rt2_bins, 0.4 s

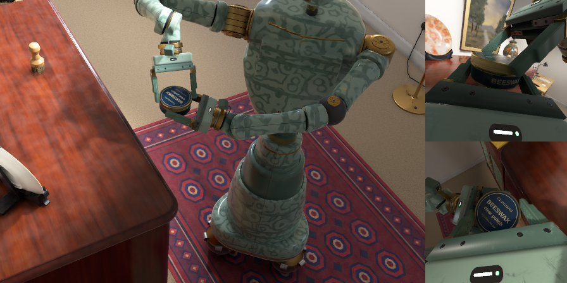R 496 -313 137, 56 32 -77, 50 -87 1, 98. L 494 -319 107, 8 -97 23, -100 -9 -1, 91. Camera 1661 29 1280, -66 -12 -74, -27 96 8

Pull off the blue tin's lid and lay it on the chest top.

0 128 128 143 128 128 128 52 128 128 128 128 128 128 67
